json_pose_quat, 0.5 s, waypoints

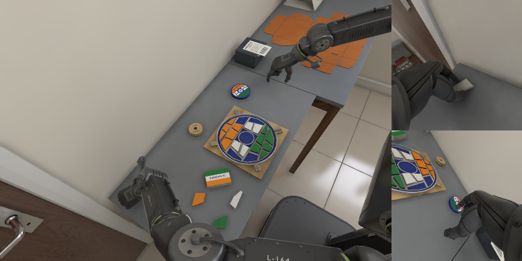R 463 -328 115, 0 0 -100, 88 48 0, 37, tips 12 5 105, 13 73 105, 5 37 62, -8 34 55, -18 33 50. L 685 328 13, 31 -16 -94, -45 -89 0, 10, tips 13 -23 104, 13 -55 106, 5 -36 62, -8 -33 56, -18 -33 50. Base. Camera 301 350 757, 39 -40 -83, -81 -58 -9
{"right": {"position": [0.463, -0.328, 0.115], "rotation": [0.000, -0.510, -0.860, -0.001], "gripper": 0.037, "thumb": [0.012, 0.005, 0.105], "index": [0.013, 0.073, 0.105], "middle": [0.005, 0.037, 0.062], "ring": [-0.008, 0.034, 0.055], "little": [-0.018, 0.033, 0.050]}, "left": {"position": [0.685, 0.328, 0.013], "rotation": [0.041, 0.958, -0.227, 0.170], "gripper": 0.010, "thumb": [0.013, -0.023, 0.104], "index": [0.013, -0.055, 0.106], "middle": [0.005, -0.036, 0.062], "ring": [-0.008, -0.033, 0.056], "little": [-0.018, -0.033, 0.050]}, "base": [0.000, 0.000, 0.000]}

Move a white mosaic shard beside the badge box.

{"right": {"thumb": [0.013, 0.005, 0.105], "middle": [0.005, 0.037, 0.061]}, "left": {"position": [0.685, 0.327, 0.015], "rotation": [0.042, 0.958, -0.228, 0.170], "gripper": 0.005, "thumb": [0.013, -0.025, 0.104], "index": [0.013, -0.050, 0.105], "middle": [0.005, -0.036, 0.061], "ring": [-0.008, -0.033, 0.054], "little": [-0.018, -0.033, 0.049]}}
